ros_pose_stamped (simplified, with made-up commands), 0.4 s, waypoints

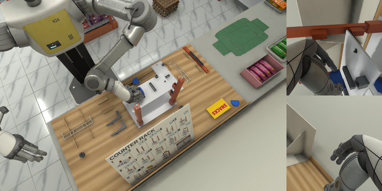R 659 -284 1058, 42 21 -89, 80 39 47, 57, tips 13 14 134, 26 87 136, 6 88 136, -11 44 72. L 635 209 977, 1 81 -59, -100 -2 -6, 20, tips 14 -25 133, 17 -73 135, 7 -49 67, -11 -47 60. Base. Camera 920 67 1701, -33 19 -92, 54 84 -2
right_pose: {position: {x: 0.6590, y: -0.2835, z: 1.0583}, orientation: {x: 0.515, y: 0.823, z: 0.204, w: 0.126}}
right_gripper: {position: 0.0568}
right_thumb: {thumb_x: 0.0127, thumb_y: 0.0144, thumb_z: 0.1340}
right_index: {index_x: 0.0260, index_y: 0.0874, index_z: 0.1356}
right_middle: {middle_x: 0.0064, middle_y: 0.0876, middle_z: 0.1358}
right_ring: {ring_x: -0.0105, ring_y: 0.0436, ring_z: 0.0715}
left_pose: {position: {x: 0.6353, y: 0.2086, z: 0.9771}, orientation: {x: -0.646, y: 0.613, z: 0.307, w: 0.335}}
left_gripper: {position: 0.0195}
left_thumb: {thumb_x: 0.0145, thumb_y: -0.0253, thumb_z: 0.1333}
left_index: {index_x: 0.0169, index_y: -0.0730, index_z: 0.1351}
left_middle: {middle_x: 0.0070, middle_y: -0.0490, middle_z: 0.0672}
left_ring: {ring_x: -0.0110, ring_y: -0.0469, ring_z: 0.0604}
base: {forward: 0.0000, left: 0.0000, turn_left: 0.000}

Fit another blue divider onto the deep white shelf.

right_pose: {position: {x: 0.6589, y: -0.2835, z: 1.0583}, orientation: {x: 0.515, y: 0.823, z: 0.204, w: 0.126}}
right_gripper: {position: 0.0567}
right_thumb: {thumb_x: 0.0124, thumb_y: 0.0149, thumb_z: 0.1340}
right_index: {index_x: 0.0260, index_y: 0.0875, index_z: 0.1356}
right_middle: {middle_x: 0.0066, middle_y: 0.0883, middle_z: 0.1358}
right_ring: {ring_x: -0.0105, ring_y: 0.0434, ring_z: 0.0708}
left_pose: {position: {x: 0.6364, y: 0.2085, z: 0.9694}, orientation: {x: -0.639, y: 0.633, z: 0.306, w: 0.314}}
left_gripper: {position: 0.0041}
left_thumb: {thumb_x: 0.0145, thumb_y: -0.0367, thumb_z: 0.1313}
left_index: {index_x: 0.0180, index_y: -0.0632, index_z: 0.1327}
left_middle: {middle_x: 0.0070, middle_y: -0.0482, middle_z: 0.0679}
left_ring: {ring_x: -0.0110, ring_y: -0.0468, ring_z: 0.0604}
